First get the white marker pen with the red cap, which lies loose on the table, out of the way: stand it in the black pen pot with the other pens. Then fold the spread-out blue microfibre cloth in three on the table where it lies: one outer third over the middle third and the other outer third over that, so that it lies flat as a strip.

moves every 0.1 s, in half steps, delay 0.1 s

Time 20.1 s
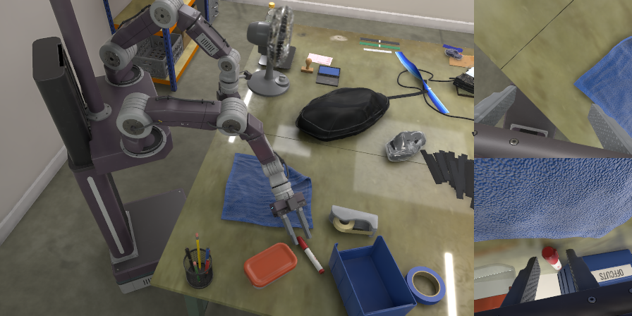C548 R553784406537556426589500545042e493692458 L491753521500600500535500406110e441647535

R497506501
hold
hold
hold
R497498501500500500493
hold
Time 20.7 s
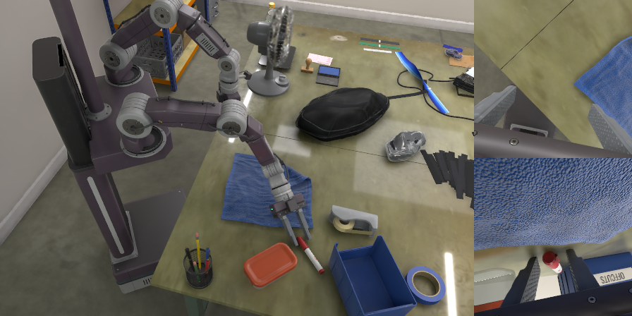C548 R553785406537556426589500545042e493693458 L491753521500600500535500406110e441647535

hold
R500498500500498500493
hold
R498498499500500500493
hold
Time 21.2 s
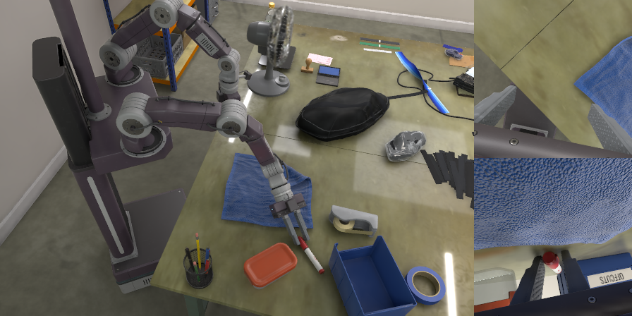C548 R553785406537556426589500545021e493693458 L491753521500600500535500406110e441647535

R497498501500500500493
hold
R498498499500500500493
hold
hold
R497498501
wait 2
R497486501
R497472501
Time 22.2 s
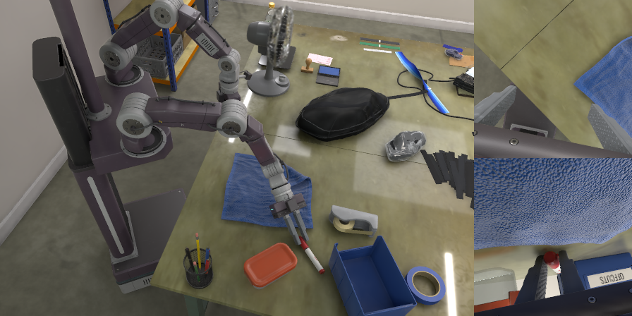C548 R553785406537556426589500545020e493692458 L491753521500600500535500406110e441647535

R497458501
R497452501
R498456499
R498468499
R498482499
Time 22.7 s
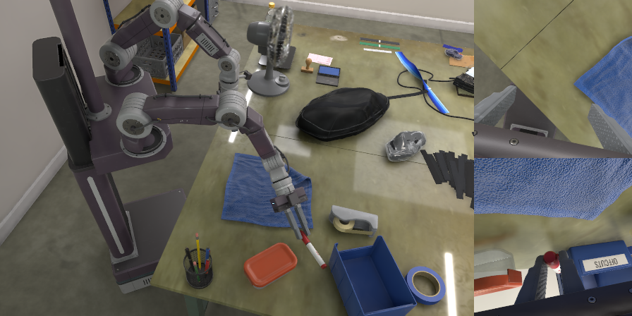C548 R553775406537556426589500546020e493683458 L491753521500600500535500406110e441647535

hold
hold
hold
R497478501
R495456502501502498500
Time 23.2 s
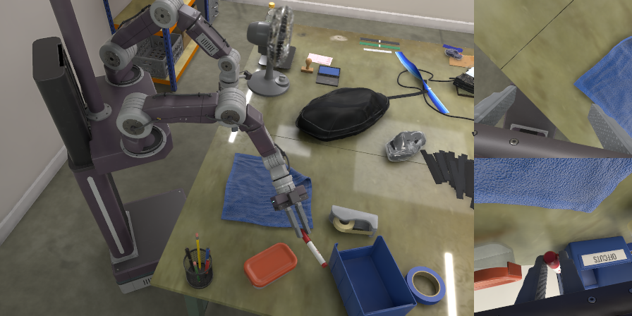C548 R553774406537556426589500545020e492682458 L491753521500600500535500406110e441647535

R491434501510508495500
R487424500517514494500
R482424496524518494500
R477432494528520493500
R469438491531520492500
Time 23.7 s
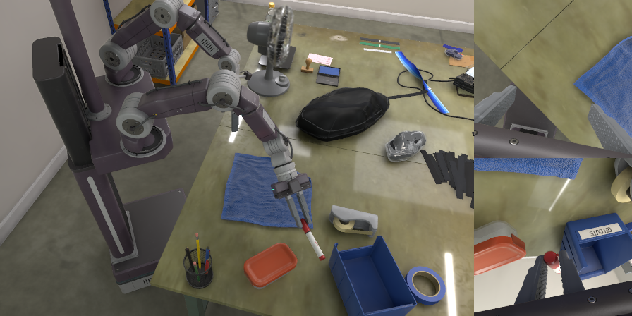C548 R550755405532566432594489533020e486662455 L491753521500600500535500406110e441647535

R463444490531520492500
R455448488530520494500
R452452486530522494500
R449458483529522492500
R445462482529520492500
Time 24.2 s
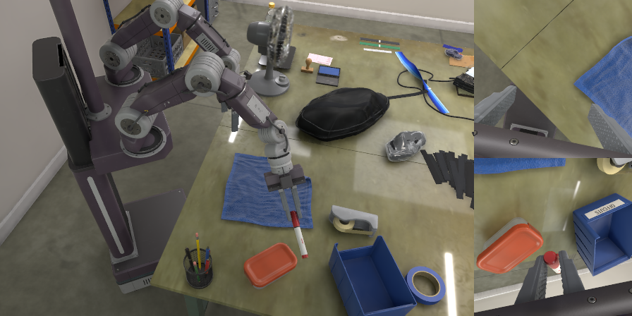C548 R539742402526581447596475510020e473645449 L491753521500600500535500406110e441647535

R441466480531520492500
R441468480530520494500
R440470482530522494500
R440470482530522494500
R441470480531520492500
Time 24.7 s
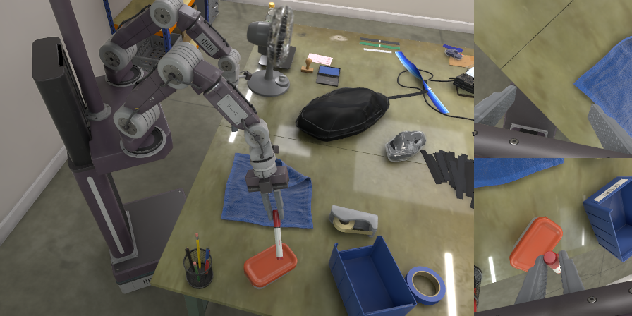C548 R524734397524591466594469484020e460636443 L491753521500600500535500406110e441647535

R441470480531520492500
R442470483529520492500
R442468483528520493500
R442468483530520494500
R442468483531520492500
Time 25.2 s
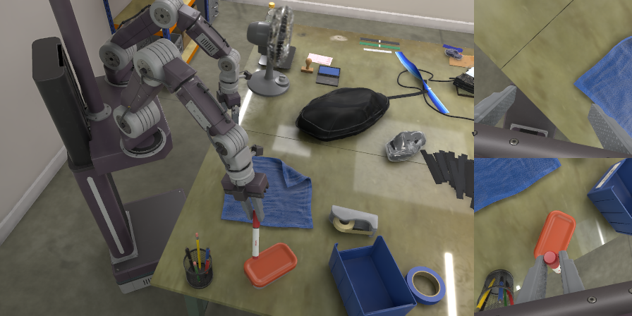C548 R508726391527595487586470459020e448631438 L491753521500600500535500406110e441647535

R444468484529520492500
R445468482528520493500
R443470481530520494500
R441472480531520492500
R441474480529520492500
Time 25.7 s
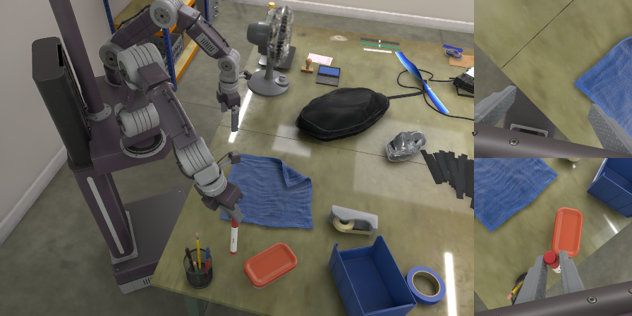C548 R495719387533594506575477438020e441631433 L491753521500600500535500406110e441647535

R441478480528520493500
R439482480530520494500
R439484480530518494500
R439488480528518493500
R440492478524516494500
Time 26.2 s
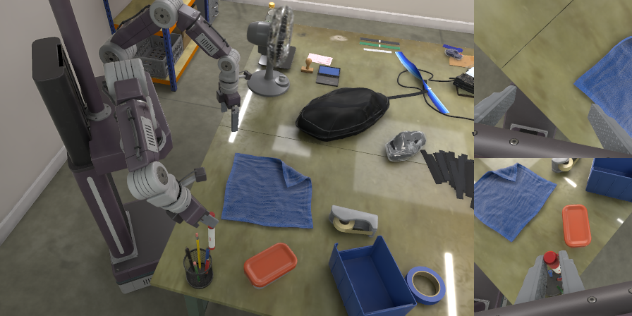C548 R479713381543587524561492421020e434634424 L491753521500600500535500406110e441647535

R448498480517512496500
R461500485509506499500
R479500494
R492500499500500500500
hold
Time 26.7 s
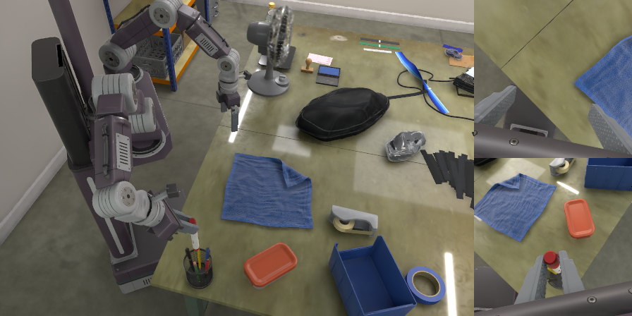C548 R469713377547583530555499417020e428638417 L491753521500600500535500406110e441647535

hold
hold
hold
R501500503
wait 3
R499514504
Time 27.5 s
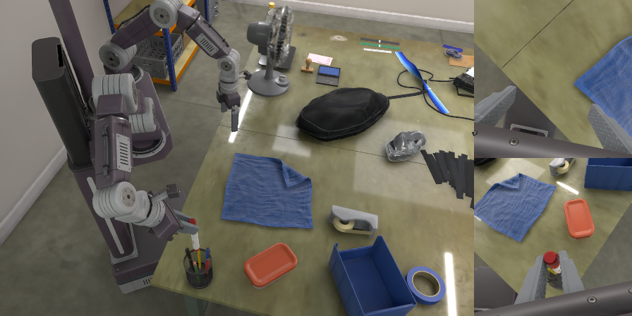C548 R469714377548583530555499417020e428638417 L491753521500600500535500406110e441647535

R499532504
R499552502
R500568500
R499578502
R499582502
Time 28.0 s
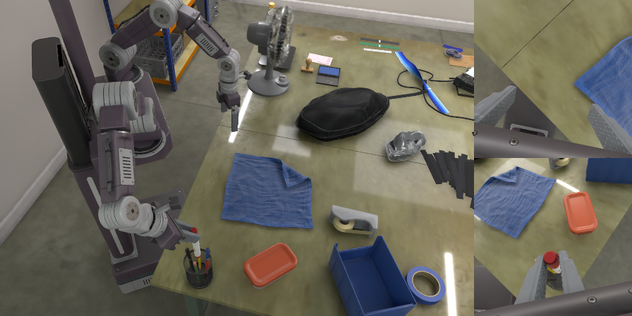C548 R469729377548582531555499417020e429642412 L491753521500600500535500406110e441647535

R497582501
R497582501499502502500
R499576502
R499568502
R499550502
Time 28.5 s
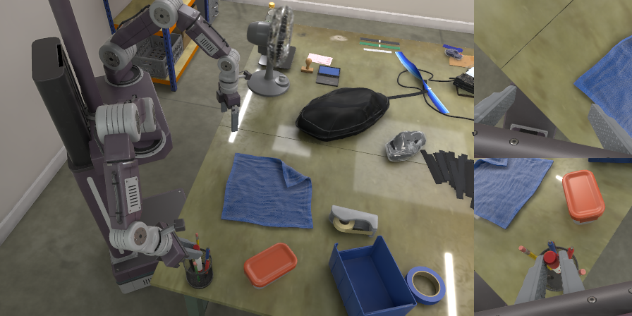C548 R469750377547583531555499416020e430652404 L491753521500600500535500406110e441647535

R499534502
R499524502
R497518501
R497508501
hold
